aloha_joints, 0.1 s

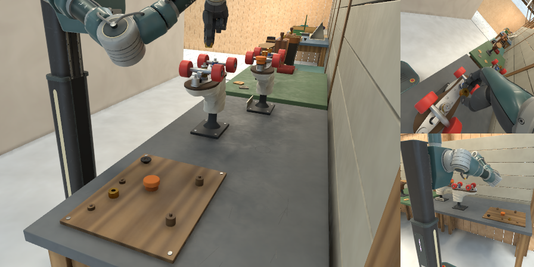R joints 64 21 -44 96 92 -98 -39, 477 35 1087, 0 0 -100, -29 96 0, 16, tips 15 31 124, 24 62 125, 5 63 125, -10 43 56, -22 42 51. Torso joints 733. Base. Camera 814 -921 1199, -32 86 -40, 93 36 5
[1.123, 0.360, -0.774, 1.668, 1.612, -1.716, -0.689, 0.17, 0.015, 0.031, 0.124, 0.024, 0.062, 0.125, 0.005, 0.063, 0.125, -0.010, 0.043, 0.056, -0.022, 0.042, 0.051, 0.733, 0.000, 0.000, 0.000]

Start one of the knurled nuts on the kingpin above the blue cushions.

[1.147, 0.247, -0.824, 1.595, 1.566, -1.682, -0.696, 0.01, 0.017, 0.050, 0.118, 0.022, 0.053, 0.122, 0.005, 0.053, 0.121, -0.010, 0.044, 0.056, -0.022, 0.042, 0.051, 0.733, 0.000, 0.000, 0.000]
